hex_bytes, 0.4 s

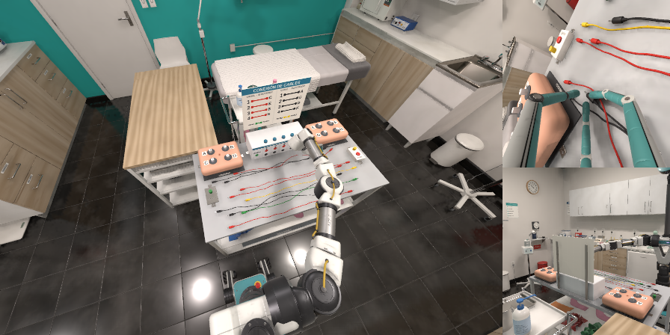R 474 939 726, 73 65 22, -62 76 -19, 20, tips 0 -22 200, 12 6 200, -12 6 200. Base. Camera 971, 0 84 54, 100 0 0

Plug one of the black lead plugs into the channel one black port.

7AB8478567FD7FE7F9E37800800800800800800800800800800800800
